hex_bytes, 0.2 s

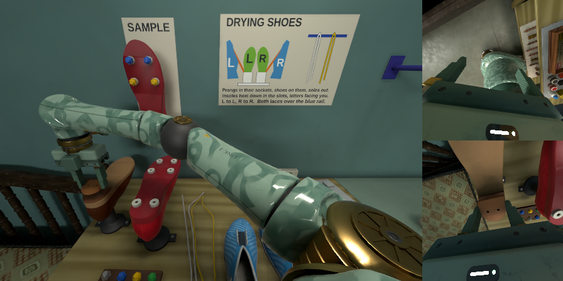R -344 313 372, 0 100 0, 100 0 0, 52. L -253 544 -131, 0 100 0, 57 0 82, 110. Base. Head -55 25. Camera 1268, 0 42 91, 100 0 0

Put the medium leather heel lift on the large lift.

80280983A8008008009D7800800800800800800000800800800800800
